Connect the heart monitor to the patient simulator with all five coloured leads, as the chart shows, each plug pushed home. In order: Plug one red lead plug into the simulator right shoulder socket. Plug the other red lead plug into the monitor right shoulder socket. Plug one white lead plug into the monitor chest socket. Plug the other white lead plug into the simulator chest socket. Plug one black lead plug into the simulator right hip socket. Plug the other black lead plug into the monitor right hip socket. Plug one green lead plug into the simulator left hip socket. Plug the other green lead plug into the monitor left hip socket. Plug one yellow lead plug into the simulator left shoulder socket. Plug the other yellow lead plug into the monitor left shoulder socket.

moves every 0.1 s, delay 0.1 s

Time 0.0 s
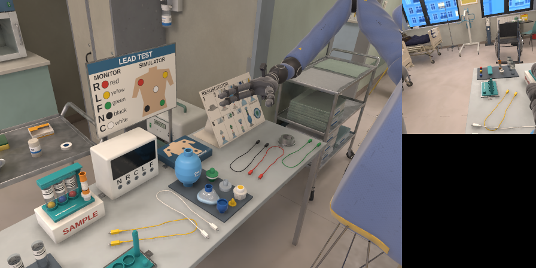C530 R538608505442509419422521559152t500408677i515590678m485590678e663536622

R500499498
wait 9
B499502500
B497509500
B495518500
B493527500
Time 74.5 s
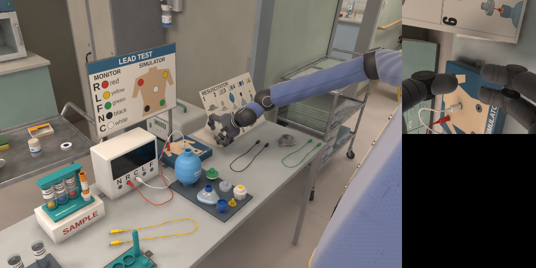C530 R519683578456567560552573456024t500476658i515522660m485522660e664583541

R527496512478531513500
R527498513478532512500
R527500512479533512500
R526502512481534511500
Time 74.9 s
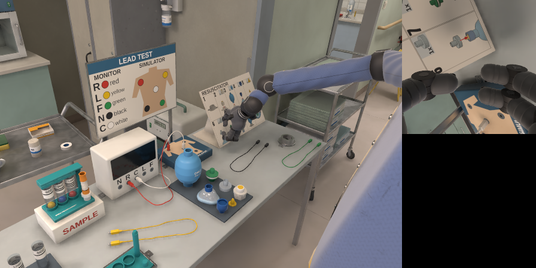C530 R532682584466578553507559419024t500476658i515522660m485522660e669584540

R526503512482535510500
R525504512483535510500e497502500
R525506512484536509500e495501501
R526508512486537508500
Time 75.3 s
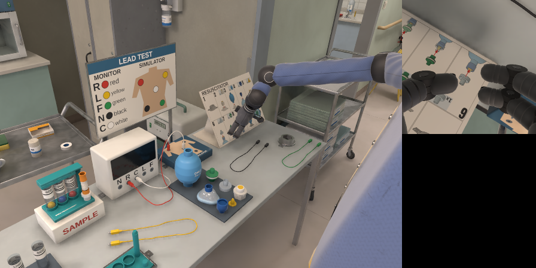C530 R544684589477586546455532417024t500476658i515522660m485522660e671585539

R526509512487538507500e492503501
R526510512488538506500e489501502
R526510512489538505500
R527510512491539504500
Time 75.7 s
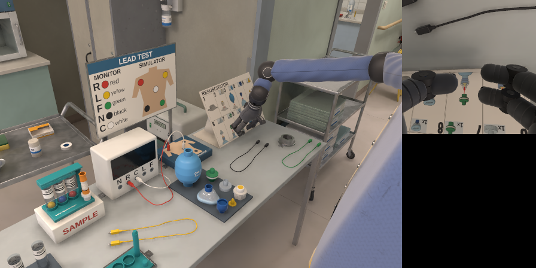C530 R558689595491593536410508456024t500476658i515522660m485522660e669586539

R527509512492540504500
R525511511493540503500e485503502
R522513510495540502500e478491506
R515515508496537500500e472484508
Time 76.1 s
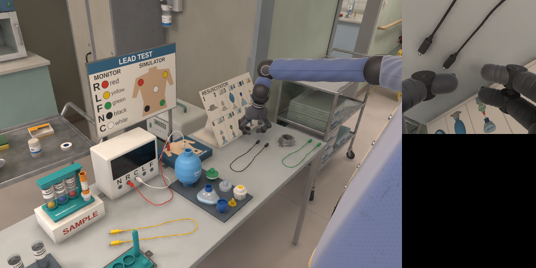C530 R569694600502596527400500506024t500476658i515522660m485522660e666588540

R509516505497533499500e466484508
R504512501499523499500e474490505
R502503500500510499500e486496502
R501499498500502500500
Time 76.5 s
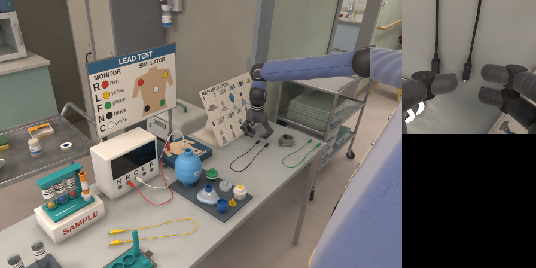C530 R573701602513597519414501551024t500476658i515523660m485522660e655581543

hold
Rt500502500i500499500m500499500
R500503500500500500500
R502512501500501500500t500506498i500496498m500496498
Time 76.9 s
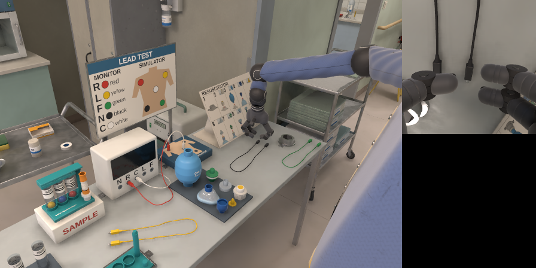C530 R574701602513597519415501553024t500476658i515522660m485522660e655581543

R503517501t500502499i500499499m500498499
R503517501t500504498i500496498m500496498
R502513500t500498501i500501501m500501501
R501509499500501501500t500501500i500499500m500498500
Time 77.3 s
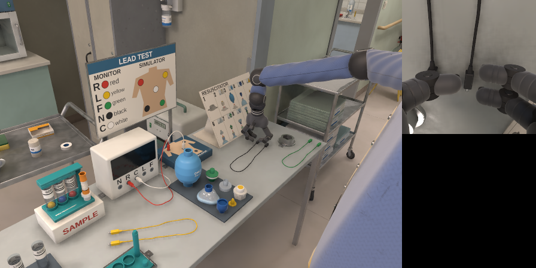C530 R575709603514597518416502554016t500481657i515519659m485519659e653585542

R500505498t500498501i500501501m500501501
Rt500499501i500500501
Rt500499502
Rt500504501i500496500m500496500
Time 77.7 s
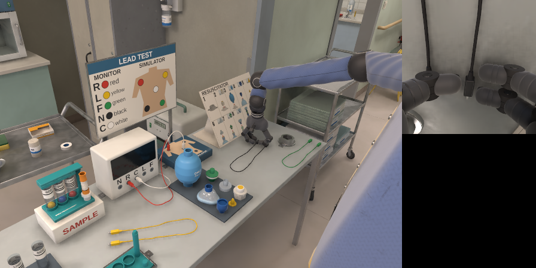C530 R575711603513597518416501555017t500480657i515520660m485519660e653586542

Ri500495500
Rt500505500i500495500m500495500
Rt500504500i500495500m500495500
Ri500495500m500496500
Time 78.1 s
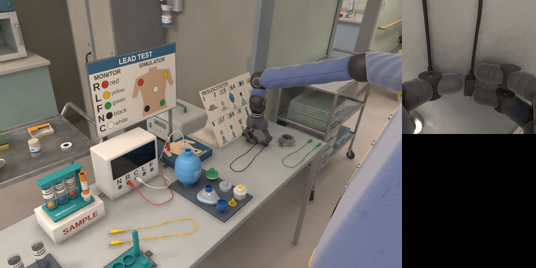C530 R575711603514597518416502555010t500483658i515516660m485515660e653586542

Rt500503500i500495500m500495500
Rt500498500i500495500m500501500
Rt500499500i500500501m500499500
Rt500506497i500495497m500494497
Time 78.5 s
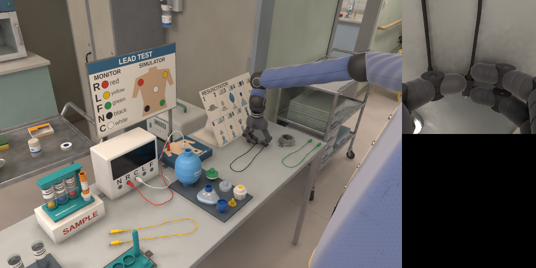C530 R575711603513597518416502555004t500485658i515511660m485513661e653586542

Rt500513493i500491494m500489494
Ri500490494
Rt500513493m500488494
hold
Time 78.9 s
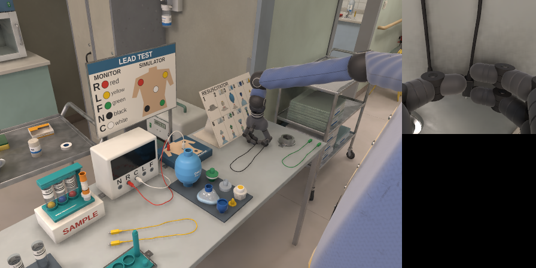C530 R575711603513597518416501555003t500485658i515510660m485513660e653586542

Rt500514492i500489493m500487493
Ri500488493
hold
Rt500515491i500487492m500486492
R500497498
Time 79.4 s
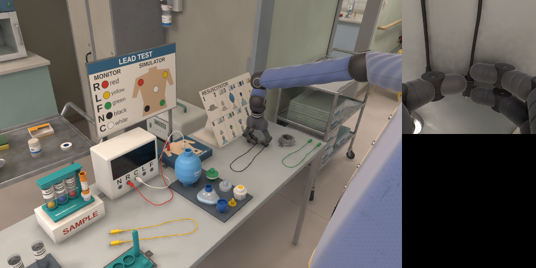C530 R575711603513597518416501555003t500486658i515510661m485513661e653586542

R499485498
R495471496500501502500m500486492
R485463489500504508500t500513493i500489493m500487493
R476462483499506512500e518489500
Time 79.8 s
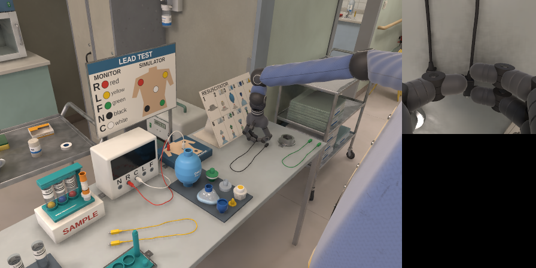C530 R574705603512598518417500555003t500486658i515510661m485513661e655584542

R470466479498507515500t500514492i500488492m500486492e518492499
R465470478497509518500t500516490i500486491m500484491e519497498
R464473477496509519500i500485491e520500497
R464473477495509519500
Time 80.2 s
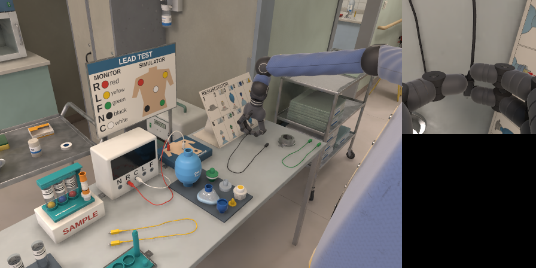C530 R559690594490598516427482565003t500487658i515510661m485513661e667579541

R464473477494509519500m500483490
R463476476494509519500
R461480474493509520500
R460484474493509521500
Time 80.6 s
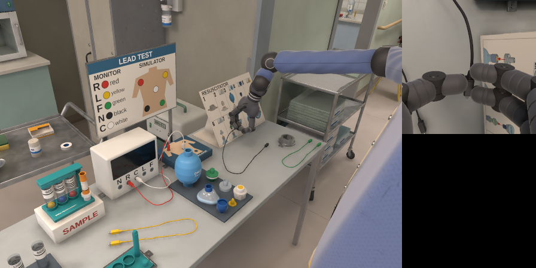C530 R544681586469594513441470575003t500487658i515510661m485513661e672581540

R459488474492508521500e514514493
R458493473491508522500e511516493
R458497473490508522500
R459502473489508522500
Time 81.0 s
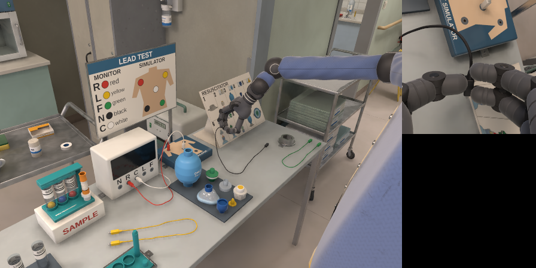C530 R526676575444583509461465585003t500487658i515510661m485513661e677586537

R458506474489508521500
R458510473489507521500
R458511473488506522500e494537489
R459513475487506522500
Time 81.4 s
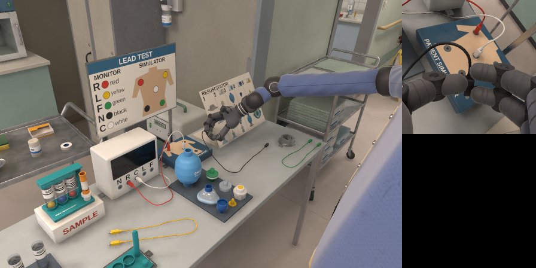C530 R505678563421561504483472595003t500487658i515510661m485513661e676602533

R461519478486505523500
R465525482486504523500
R474525490488504520500
R483521495491503515500
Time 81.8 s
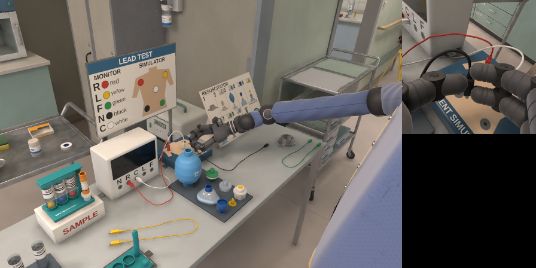C530 R490685556408538500495487599003t500487658i515510661m485513662e670617527

R493512497495502509500
R498504498
Rt500515491i500486491m500484491
Rt500512493i500489493m500487493
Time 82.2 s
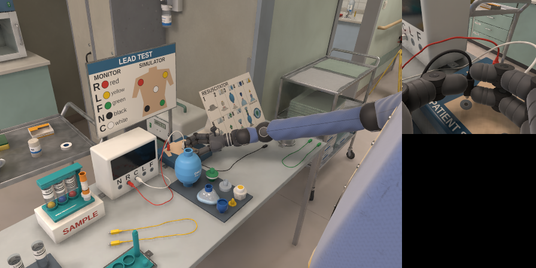C530 R485691555403525500498495600003t500487658i515510661m485513662e667628522

R500500499
R501501499
R501503499
R501504499
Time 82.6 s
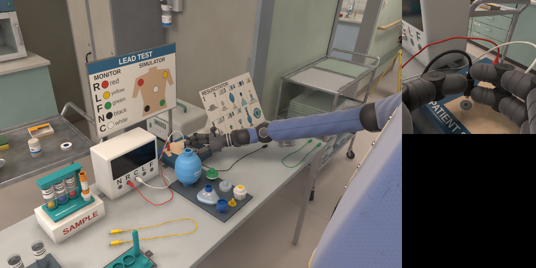C530 R485691555403525500499495600003t500487658i515510661m485513662e666629522

R500504498
R500504498
R500504499
R500504499
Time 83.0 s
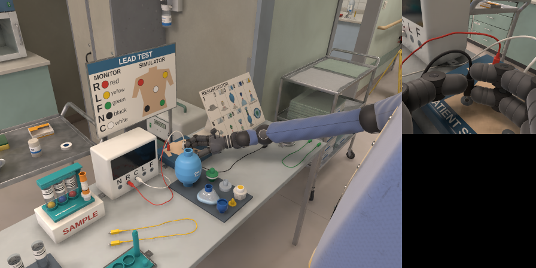C530 R485694555403525500499495600003t500487658i515510661m485513662e666630521

R500504498e496501500
R499505498t500514492i500488492m500485492e495501500
R499506499t500515491i500486491m500484491
R500508498499500500500t500517490i500485490m500483490
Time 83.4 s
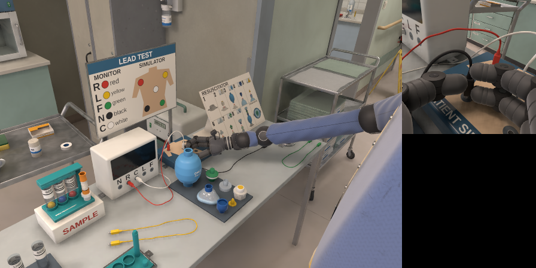C530 R485695555403524500499495600003t500487658i515510661m485513662e665630521

R500509498
R500510498
R499509498
hold
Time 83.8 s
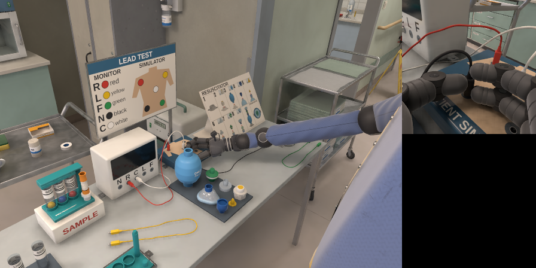C530 R485696555403524500499496600003t500487658i515510661m485513662e665631521

R500499499
hold
R499499499
hold
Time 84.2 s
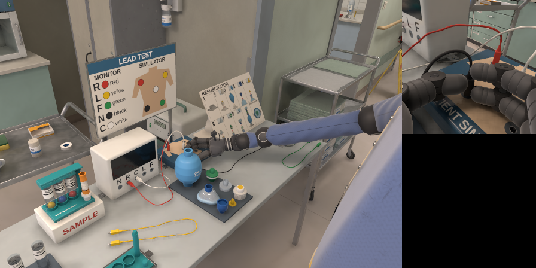C530 R485696555403524500499496600002t500487658i515510662m485513662e665631521

hold
hold
R500498499
hold
hold
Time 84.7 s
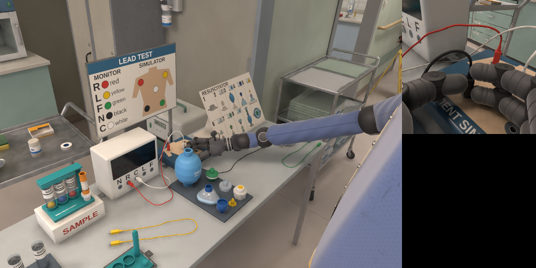C530 R486696555403525500499496600002t500487658i515510662m485513662e665631521

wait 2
Rt500512492i500490492m500487492
Rt500501498i500500496m500497496
Rt500493501i500508498m500505498
Rt500491501i500510499m500507498
Rt500491502i500509501m500508500
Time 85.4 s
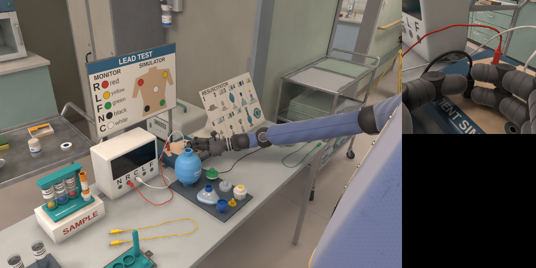C530 R485696555403524500499496600008t500484658i515514659m485515660e665631521

Rt500496500m500504500
Ri500501500
Rt500501499
Rt500501500
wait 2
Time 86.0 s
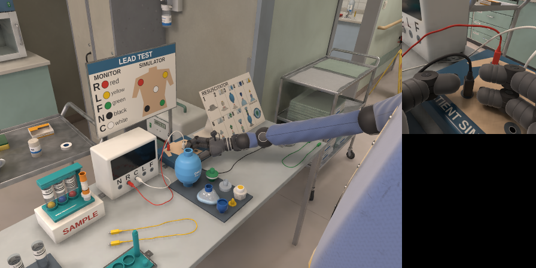C530 R486696555403524500499496600019t500479658i515520660m485520660e665631521

R512493498503499496500
R525487500506499492500t500497500i500502500m500502500
R537483505508498488500
R543484508508497485500
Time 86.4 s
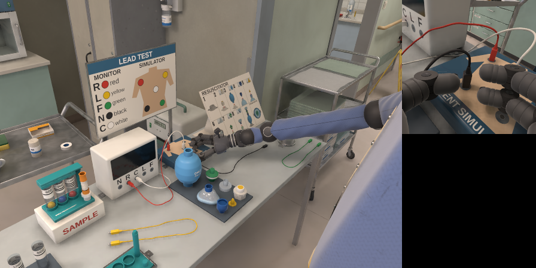C530 R493694556405532501498490600021t500477659i515521660m485521660e670626523

R545486515509497482500e525454516
R544489518509496481500e519455515
R543490520509496480500e515459513
R544491520509496480500e511464511
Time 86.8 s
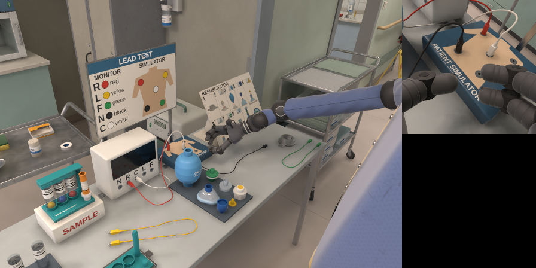C530 R515689563418557503488478597024t500476659i515522660m485522660e684603529

R544492520509495480500e507468509
R544493521508494479500e503471508
R544496520507494479500e498476508
R543499520507494479500e495480508
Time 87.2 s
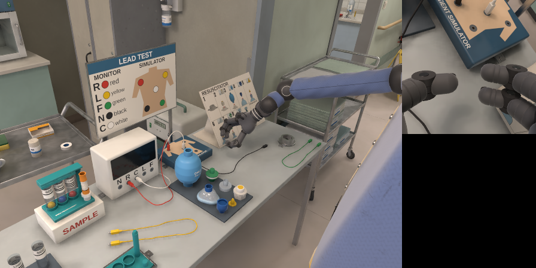C530 R535688572437578506474472592024t500476659i515522660m485522660e688591532

R543501521507494479500e491483508
R543502521506494479500e489487507
R543504520506494479500e486490507
R542507519506494479500e483491508
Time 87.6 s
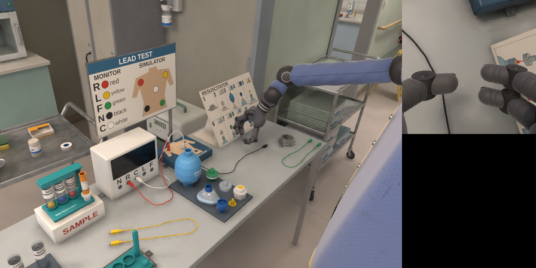C530 R552689580458590508460473588024t500476659i515522660m485522660e687585534

R542508520505493479500
R542509519504493478500
R539512517504493476500
R533515516504492475500e457501511
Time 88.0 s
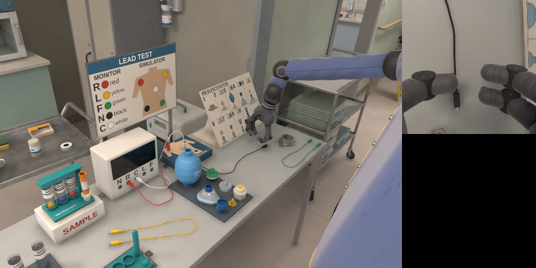C530 R573695589489599512442484580024t500476659i515522660m485522660e679582538

R521518510503492475500e445497513
R509516504502493478500e440492513
R502508501502495486500e458495508
hold
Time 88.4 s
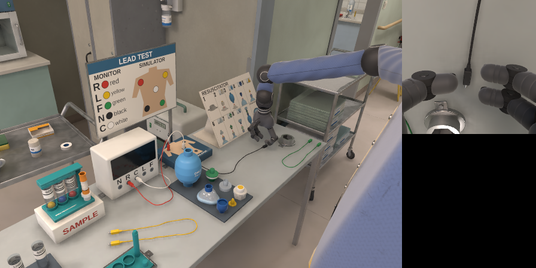C530 R580702593515598514432500573024t500476659i515522660m485522660e661579542

R502498499501500498500
hold
hold
hold
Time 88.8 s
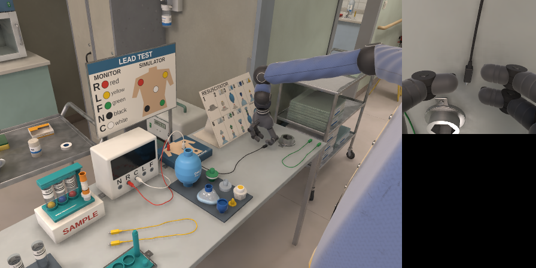C530 R580702593517597515432500573024t500476659i515522660m485522660e660579543

R498498498
R498498498
hold
hold
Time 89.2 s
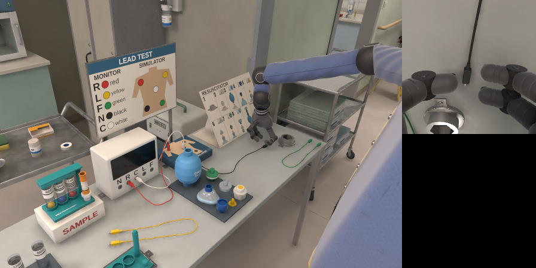C530 R579702593517597515432500573024t500476659i515522660m485522660e659579543

R504505501500501500500t500503500i500497500m500497500e495499501
R507513502499502499500t500504499i500498499m500498499e493497501
R506516502t500503500i500498500m500498500e491501501
R504515501500501500500t500503499i500498499m500498499
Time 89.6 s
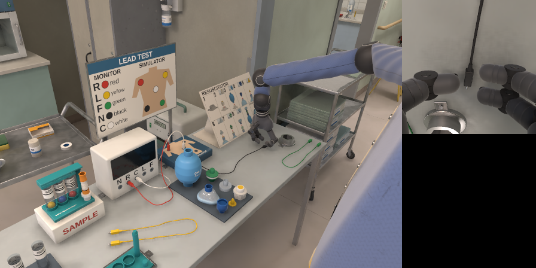C530 R581706593518597514433502574019t500479658i515520660m485521659e658578543

R502511500t500500501i500499501m500499501
R501507499t500502499i500498499m500498500
R500503498t500499501i500500501m500500501
Rt500499500
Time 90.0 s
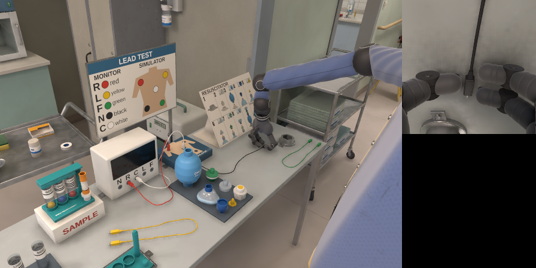C530 R582711594518597514434502575016t500480658i515519660m485519660e656580543

hold
Rt500504500i500496500m500496500
Rt500505500i500495500m500495500
Ri500495500m500495500
Rt500504500i500495500m500495500
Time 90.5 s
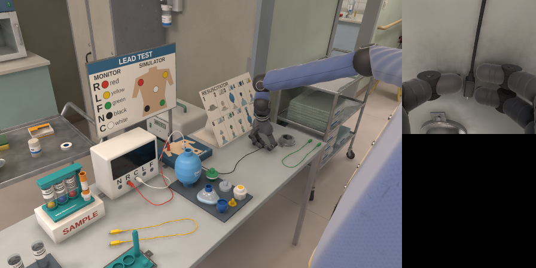C530 R582711594518597514434501575011t500482658i515516660m485517660e656580543

Ri500495500m500495500
Rt500503500i500495500m500495500
Rt500498500i500495500m500500499
Rt500503498i500497498m500497498
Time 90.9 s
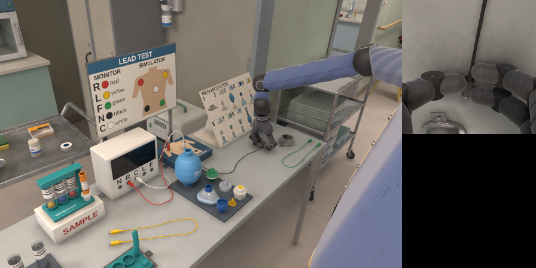C530 R582711594518597514434501575004t500485659i515511661m485512661e656580543

Rt500504498i500497498m500496498
hold
hold
Rt500504498
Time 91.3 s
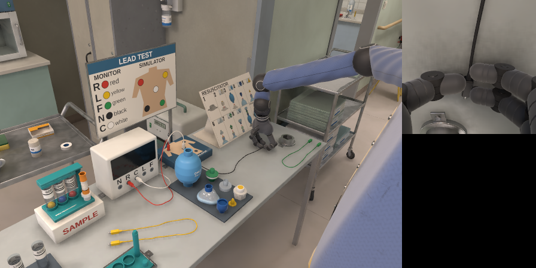C530 R582711594518597514433501575004t500485659i515510660m485512660e656580543

R500499499t500505497i500497498m500495498
hold
hold
R499484499
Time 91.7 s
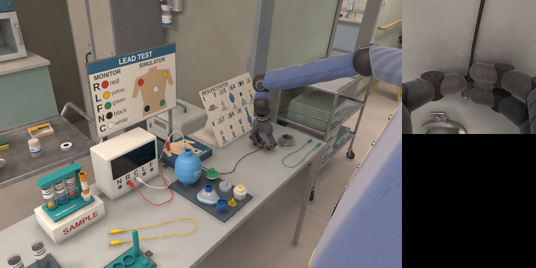C530 R582711594518597514433501575004t500485659i515510660m485512660e656580543

R495469498500499500500t500507496i500496497m500494497
R483457496501496502500
R471453493501494503500
R462453492501492504500t500508496i500494497m500492496e488481504
